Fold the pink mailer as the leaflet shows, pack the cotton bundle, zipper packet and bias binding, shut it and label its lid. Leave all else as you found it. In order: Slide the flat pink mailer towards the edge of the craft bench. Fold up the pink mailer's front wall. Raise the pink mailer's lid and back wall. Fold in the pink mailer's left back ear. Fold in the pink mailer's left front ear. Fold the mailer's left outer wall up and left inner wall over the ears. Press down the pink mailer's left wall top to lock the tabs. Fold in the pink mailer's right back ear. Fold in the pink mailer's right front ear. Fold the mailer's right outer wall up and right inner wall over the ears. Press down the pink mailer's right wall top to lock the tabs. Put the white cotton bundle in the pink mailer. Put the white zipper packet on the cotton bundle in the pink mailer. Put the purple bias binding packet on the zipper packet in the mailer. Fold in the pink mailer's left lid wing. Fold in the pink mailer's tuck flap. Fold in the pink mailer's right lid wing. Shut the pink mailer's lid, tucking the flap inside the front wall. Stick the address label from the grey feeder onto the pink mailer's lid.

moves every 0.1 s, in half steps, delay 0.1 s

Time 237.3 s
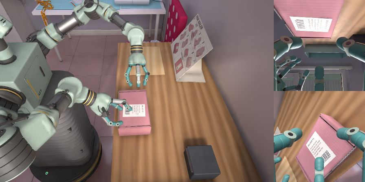C548 R488651357574567505433574496064t500460647i535520647m465520646e430590289 L504652401504574433584534543064t500540647i535480647m465480647e444592480

hold
hold
hold
hold
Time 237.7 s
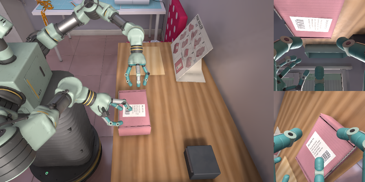C548 R488651357574567505433574496064t500460647i535520647m465520646e430590289 L504652401504574433584534543064t500540647i535480647m465480647e444592480

done
